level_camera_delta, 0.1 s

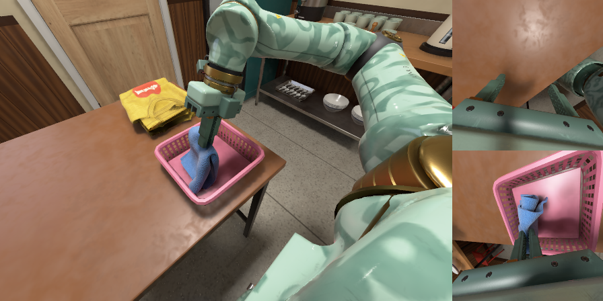R -45 267 263, -28 93 -25, 69 38 62, 8. L -400 228 -52, 6 100 6, 98 -5 -19, 89. Base. Head -43 49. Camera 380, 0 75 66, 100 0 0

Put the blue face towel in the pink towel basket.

R506506507499500501497 L500500500 B500500500 E501500
